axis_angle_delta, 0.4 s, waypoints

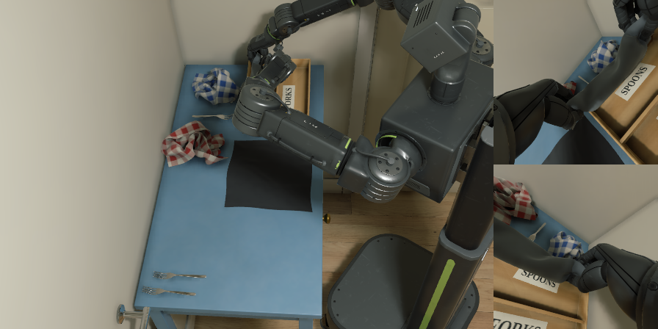R 670 -120 914, -4 -2 -100, 94 34 -5, 0, tips 13 38 102, 17 52 105, 3 50 104, -11 46 103, -23 48 91. L 579 26 915, -5 -2 -100, -94 -35 5, 0, tips 15 -38 102, 18 -51 105, 3 -49 105, -11 -45 102, -23 -46 92. Base. Camera -201 897 2154, 42 -44 -79, -78 -62 -8

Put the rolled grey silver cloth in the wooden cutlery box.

right position: 0.0 0.0 0.0; rotation: -0.48 0.18 -0.86 0.4; gripper: 0.0; thumb: 0.2 1.2 -0.5; index: 0.0 -1.1 -0.4; middle: 0.0 -0.4 -0.1; ring: 0.0 0.0 0.0; little: 0.0 0.1 0.0
left position: 0.0 0.0 0.0; rotation: 0.01 -0.11 -0.99 0.6; thumb: 0.0 -1.2 -0.5; index: -0.1 1.1 -0.4; middle: 0.0 0.5 -0.2; ring: 0.0 0.0 0.0; little: 0.0 0.0 0.0
base: 0.1 -0.3 -1.1
